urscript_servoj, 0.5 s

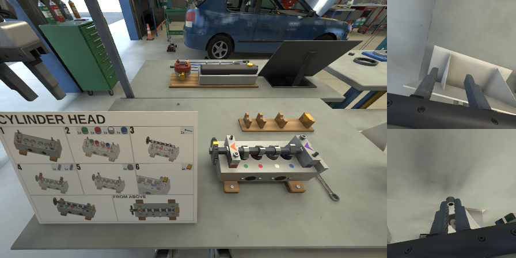R joints 105 104 -116 88 -115 58 50, 317 -690 41, 26 -39 -88, 84 54 0, 12. L joints 118 69 -90 108 -72 112 -133, 370 330 275, 1 0 -100, 9 -100 0, 50. Torso joints 377. Base. Head 0 47. Camera 120 0 430, 68 0 -73, 0 -100 0
servoj([1.8239, 1.8207, -2.0292, 1.5333, -2.0017, 1.0099, 0.8764]) # right
rq_move(227) # right
servoj([2.0643, 1.2051, -1.5654, 1.8789, -1.2537, 1.9532, -2.3166]) # left
rq_move(139) # left
set_torso([0.377])
set_base([0.000, 0.000, 0.0000])
set_head([0.0000, 0.8200])

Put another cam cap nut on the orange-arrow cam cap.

servoj([1.8246, 1.8355, -1.9797, 1.5690, -2.0058, 1.0623, 0.8665]) # right
rq_move(255) # right
